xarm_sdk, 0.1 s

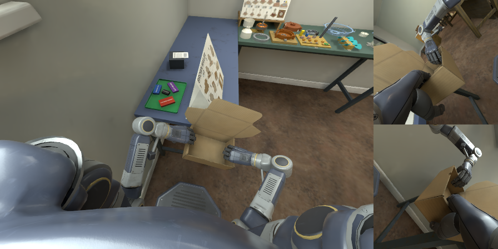R 358 -154 706, 42 30 -86, -10 95 28, 3, tips 15 37 123, 21 55 125, 2 54 126, -13 54 122, -30 54 110. L 355 78 789, 28 -10 -95, -8 99 -12, 46, tips 15 -19 124, 21 -82 125, 4 -77 126, -12 -79 122, -26 -89 108. Base. Head 12 57. Camera 100 14 1357, 53 11 -84, 20 -98 0
right.set_servo_cartesian([358.3, -154.1, 706.0, 161.8, 25.4, 177.9])
right.set_gripper_position(26)
right.move_thumb(15.2, 36.5, 123.3)
right.move_index(21.2, 54.9, 125.0)
right.move_middle(2.3, 54.1, 125.8)
right.move_ring(-13.5, 53.6, 122.0)
right.move_little(-29.5, 54.0, 109.8)
left.set_servo_cartesian([355.4, 78.1, 788.6, -172.6, 15.7, -173.6])
left.set_gripper_position(403)
left.move_thumb(15.0, -18.9, 124.4)
left.move_index(20.7, -82.0, 125.2)
left.move_middle(3.6, -76.9, 125.7)
left.move_ring(-12.0, -79.4, 122.4)
left.move_little(-25.6, -88.6, 108.0)
base.move(0.0, 0.0, 0.0)
head.move(11.6, 57.3)

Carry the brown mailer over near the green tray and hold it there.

right.set_servo_cartesian([358.2, -160.3, 701.5, 162.9, 25.0, 177.6])
right.set_gripper_position(0)
right.move_thumb(20.2, 70.5, 105.3)
right.move_index(19.2, 34.9, 116.0)
right.move_middle(4.5, 42.8, 120.6)
right.move_ring(-11.5, 47.6, 119.0)
right.move_little(-27.5, 50.0, 108.8)
left.set_servo_cartesian([358.5, 100.5, 799.0, -172.1, 13.1, -163.0])
left.set_gripper_position(682)
left.move_thumb(15.4, -3.3, 124.5)
left.move_index(20.7, -98.0, 124.2)
left.move_middle(4.6, -93.9, 124.7)
left.move_ring(-12.0, -94.4, 121.4)
left.move_little(-27.6, -101.6, 103.0)
